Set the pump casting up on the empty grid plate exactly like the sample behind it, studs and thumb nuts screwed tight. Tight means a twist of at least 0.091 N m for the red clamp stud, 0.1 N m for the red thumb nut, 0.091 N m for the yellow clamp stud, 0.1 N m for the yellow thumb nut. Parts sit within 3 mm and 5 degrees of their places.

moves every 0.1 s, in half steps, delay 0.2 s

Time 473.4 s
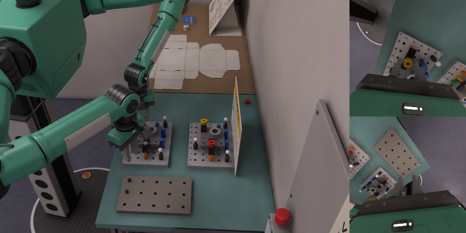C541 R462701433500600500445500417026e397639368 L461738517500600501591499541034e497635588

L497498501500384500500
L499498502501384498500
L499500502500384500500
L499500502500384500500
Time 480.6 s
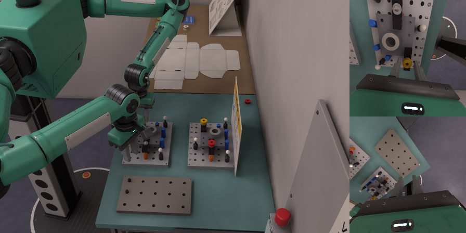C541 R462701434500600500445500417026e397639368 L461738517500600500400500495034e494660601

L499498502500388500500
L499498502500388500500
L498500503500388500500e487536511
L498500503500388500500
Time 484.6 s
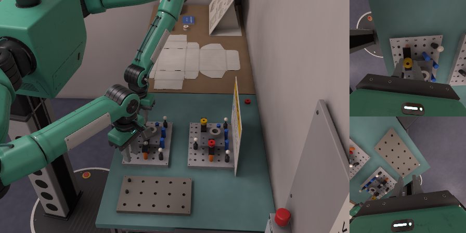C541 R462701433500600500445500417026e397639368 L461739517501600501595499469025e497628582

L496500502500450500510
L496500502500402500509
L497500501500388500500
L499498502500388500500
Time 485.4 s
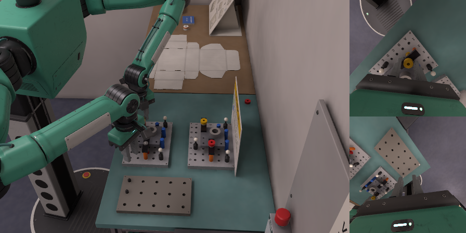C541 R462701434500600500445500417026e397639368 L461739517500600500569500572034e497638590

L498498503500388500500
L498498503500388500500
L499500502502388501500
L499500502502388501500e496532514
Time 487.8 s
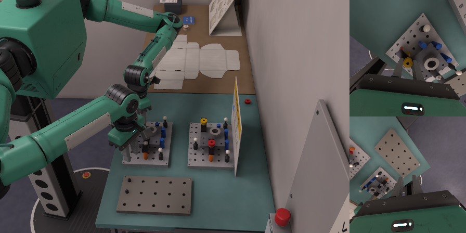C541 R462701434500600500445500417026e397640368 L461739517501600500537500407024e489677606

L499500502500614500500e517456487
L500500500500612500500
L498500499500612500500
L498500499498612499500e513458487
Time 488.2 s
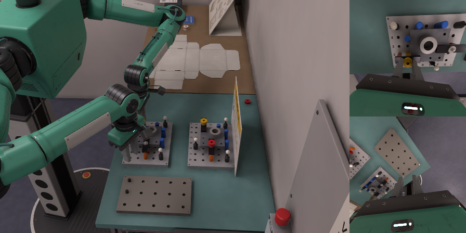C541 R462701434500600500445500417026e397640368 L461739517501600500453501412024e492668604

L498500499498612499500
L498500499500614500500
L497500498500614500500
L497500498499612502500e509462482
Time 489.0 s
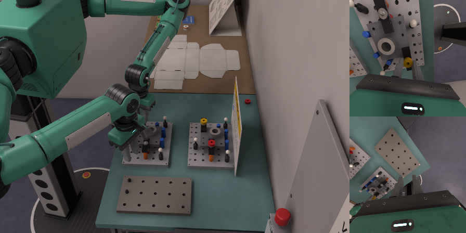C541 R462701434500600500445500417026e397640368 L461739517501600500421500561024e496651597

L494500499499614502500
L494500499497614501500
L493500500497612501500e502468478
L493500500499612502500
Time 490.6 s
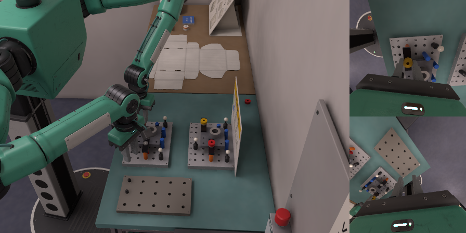C541 R462701433500600500445500417026e397640368 L461739517501600501595499470024e497628582

L498498503500388500500
L498498503500388500500e503530523
L499498502500388500500
L499500502500388500500
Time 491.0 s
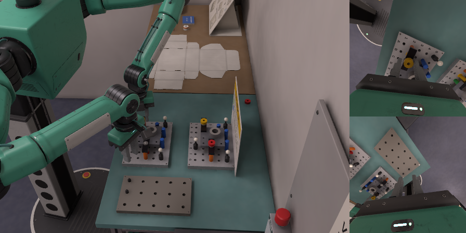C541 R462701433500600500445500417026e397639368 L461739517501600501593499537034e497635587

L499500502500388500500e501534522
L499498502500388500500
L499500502500388500500
L499500502500388500500e497534520
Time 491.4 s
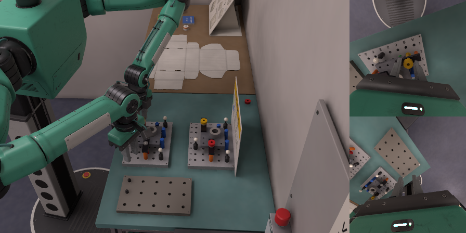C541 R462701433500600500445500417026e397639368 L461739517500600500532500595034e497642592

L498498503500388500500
L498498503502388501500
L499500502502388501500e495534516
L499500502501388498500
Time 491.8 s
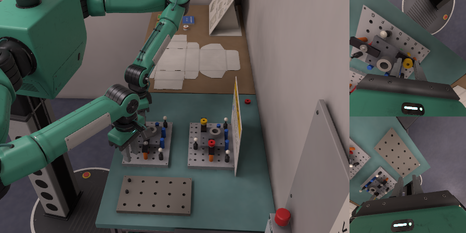C541 R462701433500600500445500417026e397640368 L461739517500600500448500586034e496650597

L499498502501388498500
L498500503500388500500e492536516
L499500502500388500500
L499498502500388500500
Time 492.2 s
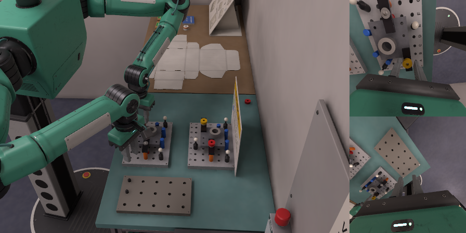C541 R462701433500600500445500417026e397640368 L461739517501600500401501516034e495658600

L499498502500388500500e489536514
L498500503500388500500
L498500503500388500500
L499500502500388500500e487538511
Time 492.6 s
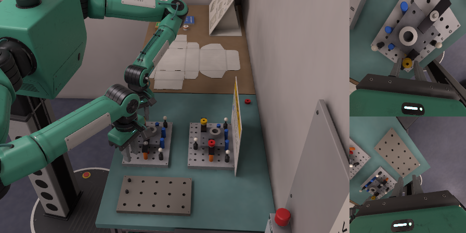C541 R462701433500600500445500417026e397639368 L461739517501600500424501435034e492666603

L499498502500388500500
L499498502500388500500
L498500503500388500500e483538508
L498500503501396498500
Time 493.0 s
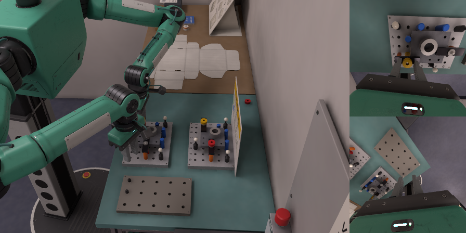C541 R462701433500600500445500417026e397639368 L461739517500600500501500400034e489676606

L497498501501434498500
L497498501498484499466
L499500502498544499500
L499500502500590500500e518464494
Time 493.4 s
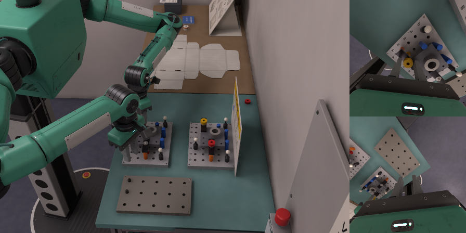C541 R462701434500600500445500417026e397639368 L461739517501600501558500418034e487681607

L499500502500610500500
L499500502500612500500e518458490
L499500502500612500500
L499500502498614499500e514458488
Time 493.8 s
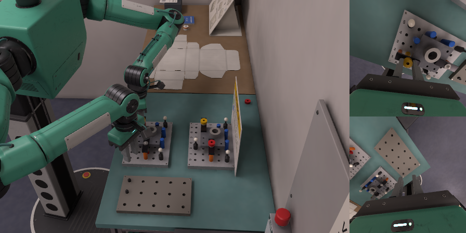C541 R462701434500600500445500417026e397640368 L461739517501600500494500400024e490672605

L499500502498614499500
L498500499500612500500
L498500499500612500500e513460487
L497500501497612501500
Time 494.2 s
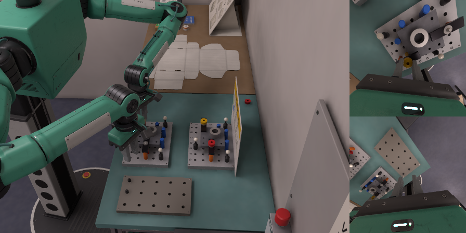C541 R462701434500600500445500417026e397640368 L461739517501600500420501440024e493664602

L497500501498612499500
L496500500500612500500e510460480
L496500500499612502500
L496500500497614501500
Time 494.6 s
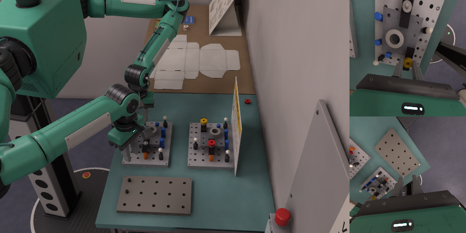C541 R462701434500600500445500417026e397640368 L461739517501600500403501522024e496655599

L496500500497614501500
L495500501500614500500e505466480
L495500501498614499500
L495500501497614501500e503464480
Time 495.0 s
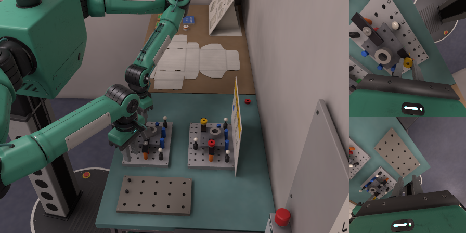C541 R462701434500600500445500417026e397640368 L461739517500600500454500589024e497647595

L495500501499614502500
L493500503500608500500
L493500503497584501500
L493500503499560502500
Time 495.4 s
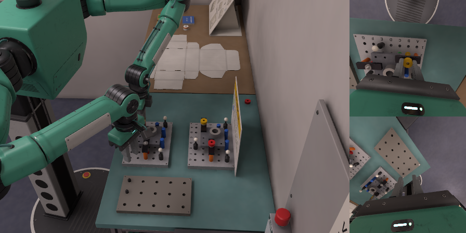C541 R462701433500600500445500417026e397640368 L461739517500600501538499593024e497639590

L493500503499550502500e500482488
L495500504499544502500
L495500504500528500500
hold
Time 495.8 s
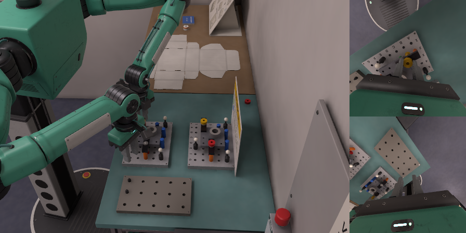C541 R462701433500600500445500417026e397639368 L461739517501600500575499567024e497635588

hold
L498498503500500500500
hold
hold
hold
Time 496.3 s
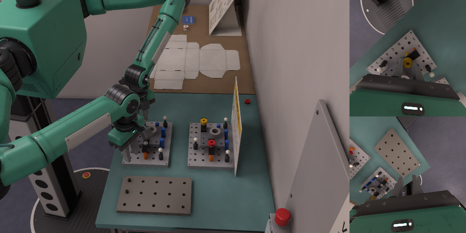C541 R462701433500600500445500417026e397640368 L461739517501600500579499561024e497635587

hold
hold
hold
hold
L498498503500500500510
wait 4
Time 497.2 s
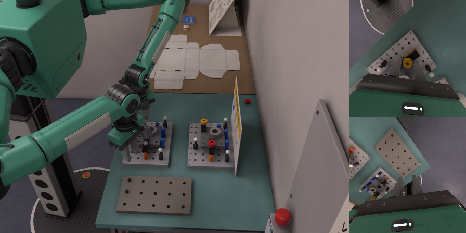C541 R462701434500600500445500417026e397640368 L461739517501600501579499561034e497635588

L499488502
L498472503
L518460513501480503500
L547456526504448505500
L573464535504428505500
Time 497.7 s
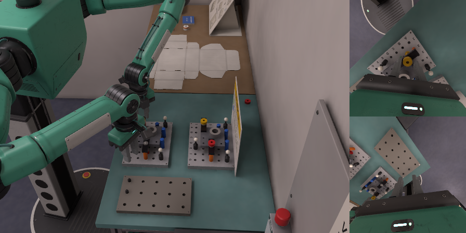C541 R462701433500600500445500417026e397640368 L462735517500600501578499562034e497632591

L584480539503422507508e489492573
L589492542504420509500e487498567
L590498541502420508500e487506564
L591500539500422507500e486512557
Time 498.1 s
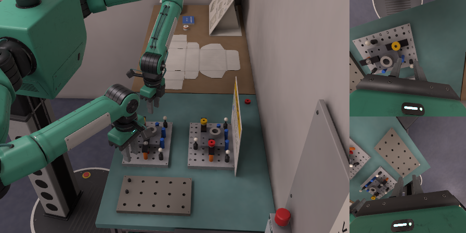C541 R462701434500600500445500417026e397639368 L478729525494600502534500594042e494629607

L591498539500422507500e486510550
L591498539500420507500e486512546
L591498539498420508500e487514541
L592498537496422507500e487510537
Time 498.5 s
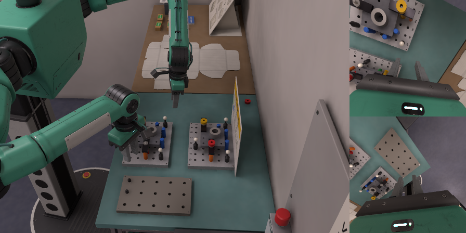C541 R462701434500600500445500417026e397640368 L499729534488599496473500596042e491631620

L592498537495422504500
L593498536495422504500
L595498537493422503500e493514519
L595498539492420502500e494506513
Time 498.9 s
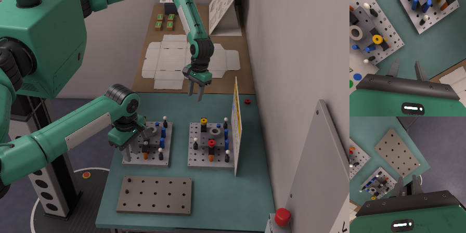C541 R462701434500600500445500417026e397640368 L520728542489598485422501563042e488634627

L596498538493420500500
L596496538493422500500
L598494539491422499500e502506497
L597500540492420498500e505502489
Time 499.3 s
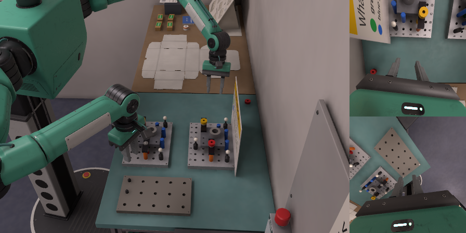C541 R462701434500600500445500417026e397640368 L542728551499597475400501506042e487636630

L597502540493420496500e511504478
L593516540494422494500e515514472
L585536538494422494500e514530469
L563562531495422492500
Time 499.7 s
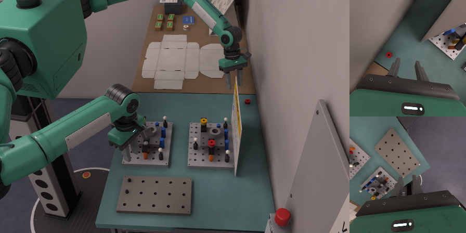C541 R462700434500600500445500417026e397639368 L564728560517595474415501447042e488636627

Re506502501 L540578519496426491500e515554464
L520570510497444493500e510550469
L504552505498466496500e507532474
L497528501500484496500e504516482
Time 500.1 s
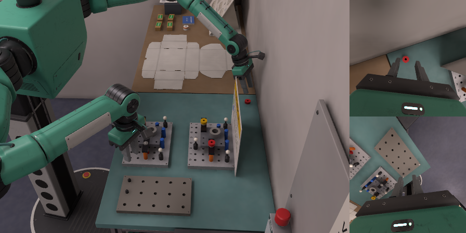C541 R462701434500600500445500417026e397639368 L577743566534593485458501409042e491646620

hold
hold
hold
hold
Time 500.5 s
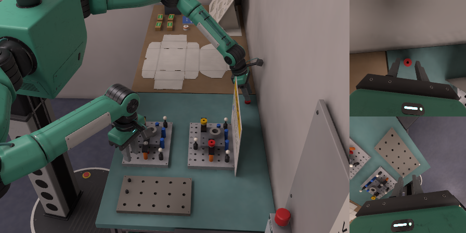C541 R462701434500600500445500417026e397639368 L578748566537592489468501405042e492647619

hold
hold
L497498498
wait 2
L497500501
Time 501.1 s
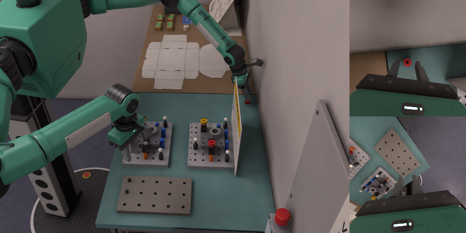C541 R462701434500600500445500417026e397639368 L578748566537592489468501405042e492647618

L497514501
L497528501
L495532501499500502500
L496524500
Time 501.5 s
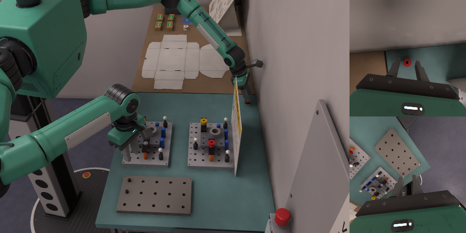C541 R462701434500600500445500417026e397639368 L577752566537592489468501405042e492650617

L497512501
L498502499
hold
L497498501
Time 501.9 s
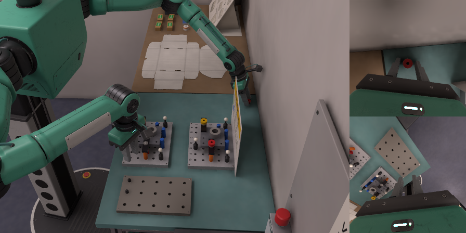C541 R462701434500600500445500417026e397639368 L577755566536592488468501405042e492653616

L497498501500500500460
L497498501500500500460
L497498501500500500473
hold
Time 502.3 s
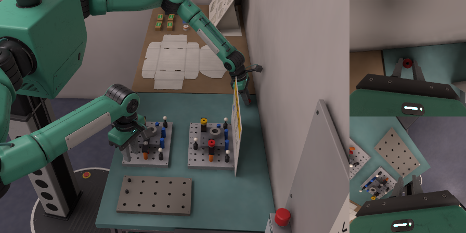C541 R462701434500600500445500417026e397639368 L577756566536592488468501405024e492653616

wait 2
L492482502
L482468503501498498500e493488524
L453456504500490500500
L421454506500484500500e479462557
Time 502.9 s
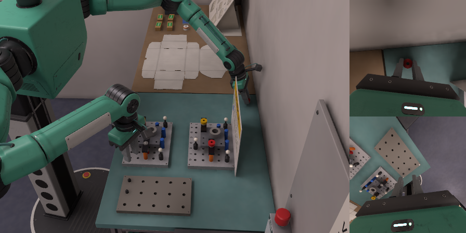C541 R463701434500600500445500417026e397639368 L576752566537592489468501405024e491651619

L397454500500480500500e472468565
Re507506504 L381460491499478502500
L379468468499476502500
L386474445502476501500e503488495
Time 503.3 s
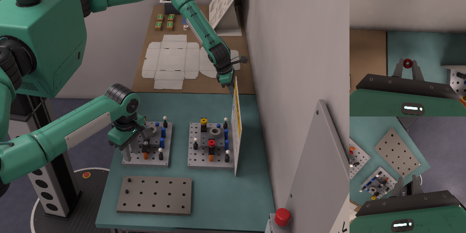C541 R462701434500600500445500417026e397639368 L555743565538592494483501402024e485643633

L396480425502476501500e518490466
L400488414499476502500e527506444
L404490411499476502500e530510436
L406488412502478501500e532514421
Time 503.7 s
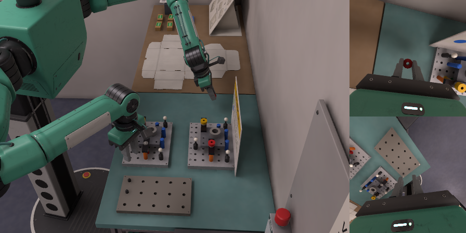C541 R462701434500600500445500417026e397639368 L532739550539592501501500400024e488642628

L403488413502478501500e530516415
L405488414500476500500e528516404
L406488412500476500500e524522400
L406490412500476500500e518526394
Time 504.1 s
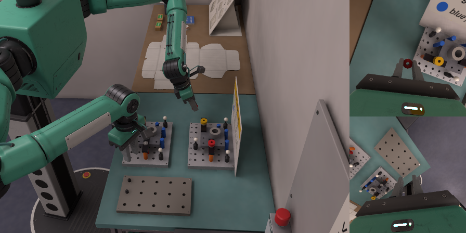C541 R462701434500600500445500417026e397639368 L511736530538592508519500402024e494645610

L408490413500476500500e511528390
L408488413500476500500e504526385
L406490412500478500500e496528383
L408490413500478500500e488528385
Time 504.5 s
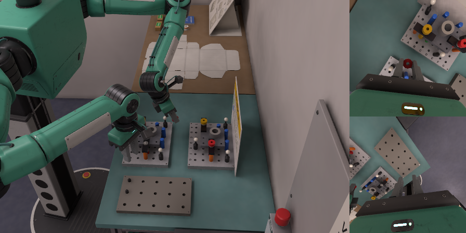C541 R462701433500600500445500417026e397639368 L490734510536592515537500407024e497651585

L413494419497478501500e479530391
L423498430497480501500
L445506452500488500500
L467514473500494500500
